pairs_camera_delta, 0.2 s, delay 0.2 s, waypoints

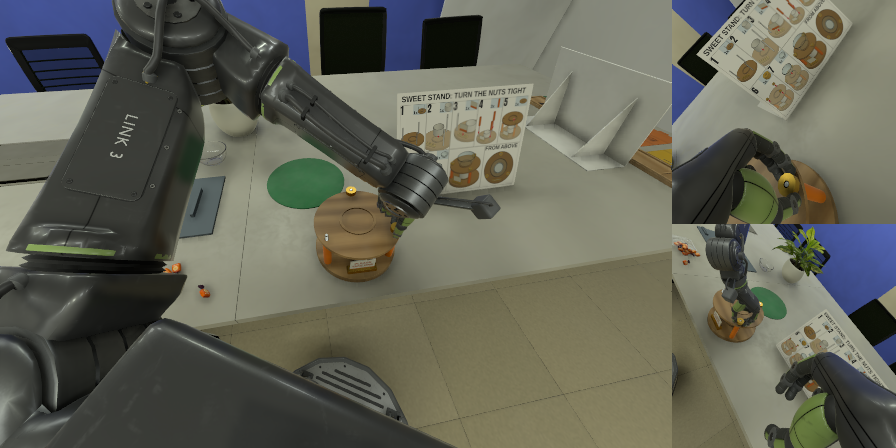R 436 -42 250, 1 66 75, -63 -58 51, 36, tips 15 21 125, 23 72 125, 6 73 125, -10 40 66, -22 39 60. L 134 6 491, -1 65 76, -27 73 -63, 19, tips 16 -30 124, 24 -63 126, 7 -64 125, -10 -40 64, -21 -40 57. Base. Head 20 50. Camera 512, 0 -64 -77

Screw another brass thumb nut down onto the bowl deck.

R: position x=+1 y=+1 z=+0 rotation rx=+0.2 ry=+0.2 rz=-0.3 grip=+1 thumb thumb_x=+0 thumb_y=+0 thumb_z=+0 index index_x=+0 index_y=+1 index_z=+0 middle middle_x=+0 middle_y=+0 middle_z=+0 ring ring_x=+0 ring_y=+0 ring_z=-1 little little_x=+0 little_y=+0 little_z=+0 | L: position x=-2 y=-1 z=+0 rotation rx=-0.2 ry=+28.6 rz=+33.6 grip=-15 thumb thumb_x=+0 thumb_y=-13 thumb_z=-4 index index_x=-1 index_y=+9 index_z=-3 middle middle_x=+0 middle_y=+7 middle_z=-3 ring ring_x=+0 ring_y=+0 ring_z=-4 little little_x=+0 little_y=+0 little_z=-3 | base forward=+0 left=+0 turn_left=+0.0 | head pan=+0.0 tilt=-0.4
